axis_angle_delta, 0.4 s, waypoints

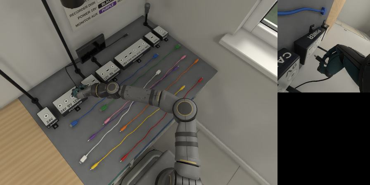R 681 20 883, 93 0 -36, 2 100 5, 0, tips 16 29 91, 16 47 92, 6 38 53. Base. Camera 205 105 1655, 29 -34 -90, -70 -72 5

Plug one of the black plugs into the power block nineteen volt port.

position: 1.1 0.7 -1.3; rotation: -0.76 -0.60 0.24 7.8; gripper: 0.0; thumb: 0.3 2.3 -1.5; index: 0.5 -2.1 -1.7; middle: 0.0 0.0 0.0
base: 0.0 0.0 0.0
